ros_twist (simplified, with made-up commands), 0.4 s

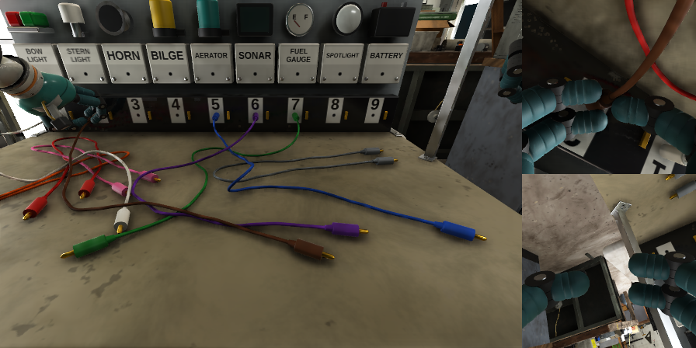R 505 -344 131, 67 0 -74, 28 93 25, 26, tips 0 -22 130, 12 21 131, -12 21 131. L 722 384 41, 76 -1 -65, -35 83 -43, 4, tips 0 11 130, 12 -13 131, -12 -8 131. Base. Head 0 29. Camera 191 0 194, 88 0 -48, 0 -100 0

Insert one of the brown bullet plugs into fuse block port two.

right_twist: {linear: {x: 0.000, y: 0.000, z: 0.000}, angular: {x: 0.00, y: 0.00, z: 0.00}}
right_gripper: {position: 0.026}
right_thumb: {thumb_x: 0.000, thumb_y: 0.000, thumb_z: 0.000}
right_index: {index_x: 0.000, index_y: 0.000, index_z: 0.000}
right_middle: {middle_x: 0.000, middle_y: 0.000, middle_z: 0.000}
left_twist: {linear: {x: 0.008, y: 0.000, z: 0.002}, angular: {x: 0.00, y: 0.00, z: 0.00}}
left_gripper: {position: 0.000}
left_thumb: {thumb_x: 0.000, thumb_y: -0.041, thumb_z: -0.027}
left_index: {index_x: 0.000, index_y: 0.035, index_z: -0.017}
left_middle: {middle_x: 0.000, middle_y: 0.019, middle_z: -0.018}
cmd_vel: {linear: {x: 0.000, y: 0.000}, angular: {z: 0.000}}
head: {pan: 0.00, tilt: 0.00}
